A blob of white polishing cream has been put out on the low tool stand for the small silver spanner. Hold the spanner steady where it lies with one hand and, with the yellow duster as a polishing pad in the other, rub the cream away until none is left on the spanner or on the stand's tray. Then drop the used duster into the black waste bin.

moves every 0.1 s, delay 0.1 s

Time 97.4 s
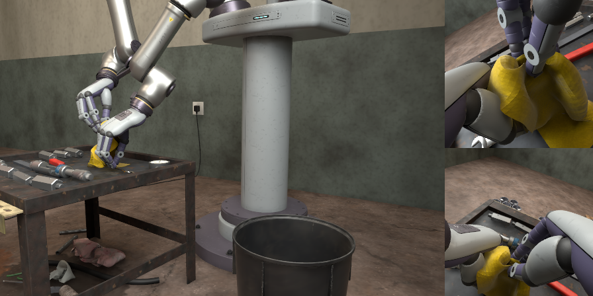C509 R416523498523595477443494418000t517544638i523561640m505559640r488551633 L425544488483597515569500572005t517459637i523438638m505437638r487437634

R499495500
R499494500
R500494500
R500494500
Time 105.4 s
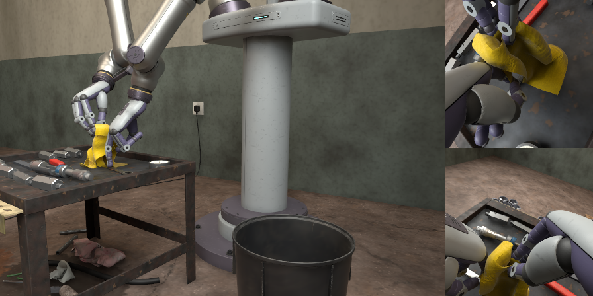C509 R413525497523595477443494418000t517544638i523561640m506559640r488550633 L439541493527595518585468542000t536414604i529376632m506472583r489475577

L500501500
L500504500
L500507500
L501508500i500501501
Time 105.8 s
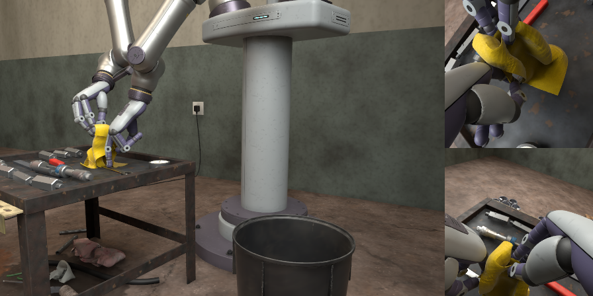C509 R413525497523595477443494418000t517544638i523561640m505559640r488550633 L439542493526595517585469543000t536414604i529377633m505472583r489475577

Li500501501
L504505503i500499500
L505504503i500497499
Li500496499
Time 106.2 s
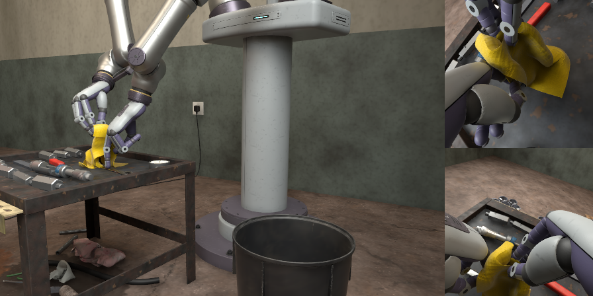C509 R413525497523595477443494418000t517544638i523561640m506559640r488550633 L438542492524596517586471543000t536414604i529378634m505472583r489475577

hold
Li500497499
hold
L504503503
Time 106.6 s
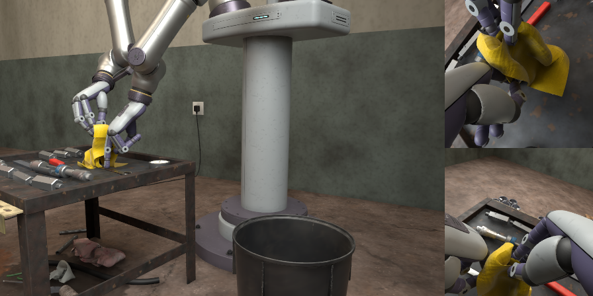C509 R413525497523595477443494418000t517544638i523561640m505559640r488550633 L438542492524596517585471543000t536414604i529375633m506472583r489475577

hold
L504504503501500496500
L505505503501500495500i500500499
L507506504502501494500
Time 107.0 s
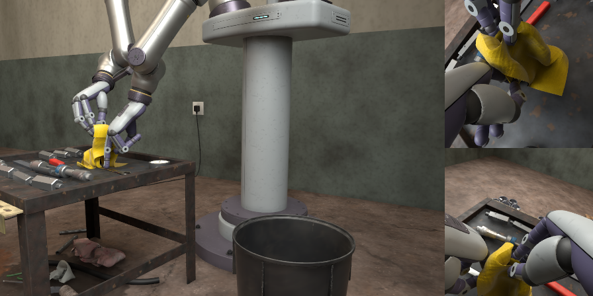C509 R413525497523595477443494418000t517544638i523561640m506559640r488550633 L438542492525595517585470543000t536414604i530373632m505472583r489475577

L508507505503501493500
L509509505503500493500i500501501
L510509506503500492500i499505503
L511510506503501491500i499507504
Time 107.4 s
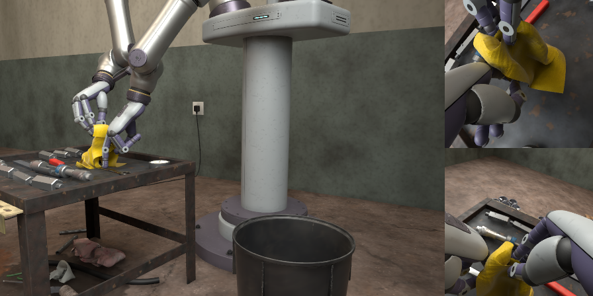C509 R413525497523595477443493418000t517544638i523561640m506559640r488550633 L438542493526595519585468542000t536414604i530369629m505472583r489475577

L511511506502501490500
L513512507502501490500i499507503
L514514508i499508504
L515514507i499509504
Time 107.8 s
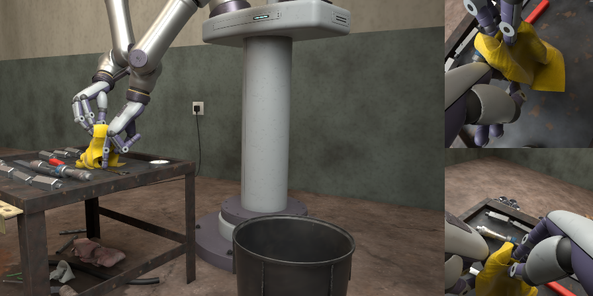C509 R413525497523595477443494418000t517544638i523561640m506559640r488550633 L438542493527594520584467542000t536414604i530368629m506472583r489475577

L515514508i499513506
L515514507i499511505
Li499512506
L515514507i499514506
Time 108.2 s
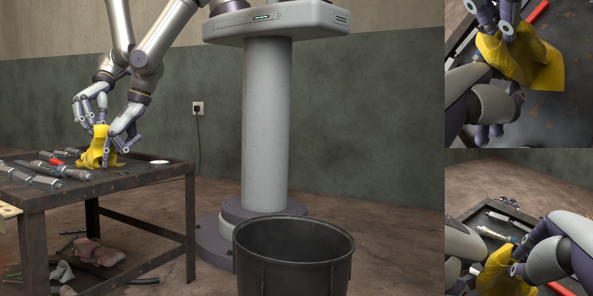C509 R413525497523595477443494418000t517544638i523561640m506559640r488550633 L438543493525595520585468543000t536414604i530368629m505472583r489475577

Li498515506
Li498516507
L516514508i498516507
Li498517507
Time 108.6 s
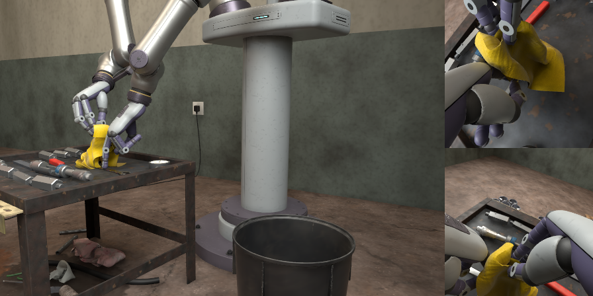C509 R413525497523595477443494418000t517544638i523561640m506559640r488550633 L438543493525595520585469543000t536414604i530369629m506472583r489475577

Li498519507
R500497499 L517515508i498520508
R500494498 Li498520508
R501493497 L518515509i498521508
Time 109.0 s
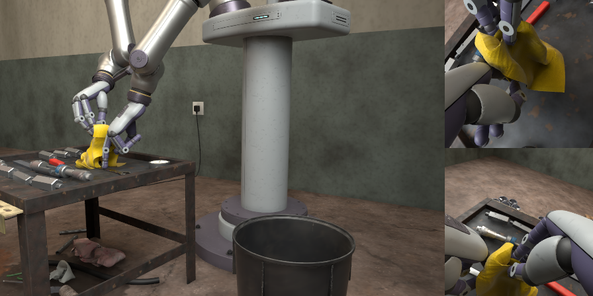C509 R413524497523595477443493418000t517544638i523561640m506560640r488550633 L438543493525595520585469543000t536414604i530370630m506472583r489475577

R501493497t502521492i499483494 Li498523508
R501492497t502525490i498480493m500488494r500499499
R500492498t503529487i498478491m500487493 Li497524508
R500492498t503533485i498476490m500486493r500499499 L518515508503501487500i497525508
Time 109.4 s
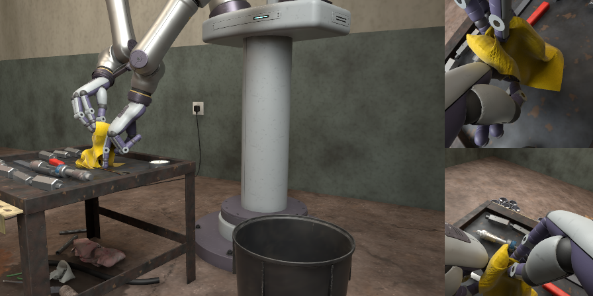C509 R413522496523595477443494418000t517544638i523561640m505559640r488550633 L438543493524595519585469542000t536414604i530371631m505472583r489475577

R500492498t504536483i498474489m500485492r500499499
R499493498t505539480i498472487m500484491r500498499 Li498524508
Rm500483491 Li498524507
Li498523507
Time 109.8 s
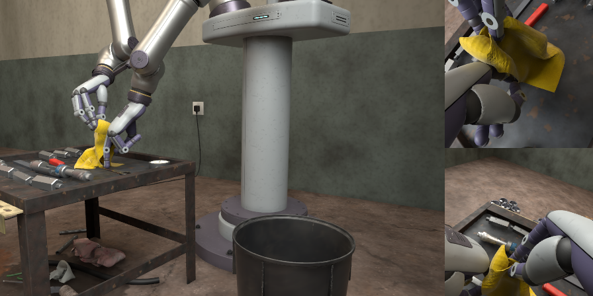C509 R414520495523595477443494418000t516544638i523561640m505560640r488549632 L438542493524595520586469542000t536414604i529376632m506472583r489475577

L519516507i498523507
hold
hold
R499495500
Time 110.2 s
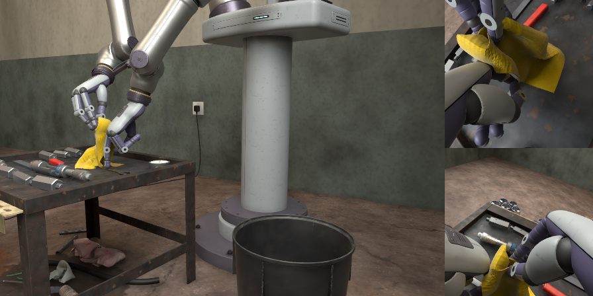C509 R414520495523594477443494418000t516544638i523561640m506560641r488548632 L438542493524595520586469542000t536414604i529377633m506472583r489475577

R499493500 Li498522506
R499492500 L519516507
R499491500 Li498521506
R499491499
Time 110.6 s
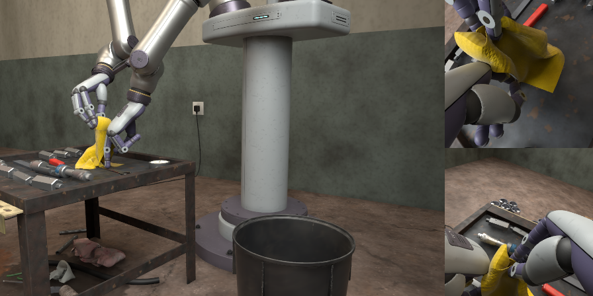C509 R414519495523594477443494418000t516544638i523560640m505560641r488549632 L438542493525595520586469541000t536414604i529377633m506472583r489475577

R499491499
R499492500 Li498520505
Li498519505
hold
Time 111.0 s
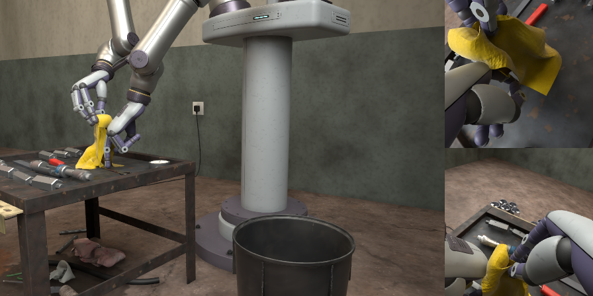C509 R413517495523595477443494418000t516544638i523560640m506560641r488548632 L438542493525595520586469541000t536414604i529378634m505472583r489475577

hold
Li498517505
hold
Li498516505
Li498515505
hold
hold
L518516506i499514504
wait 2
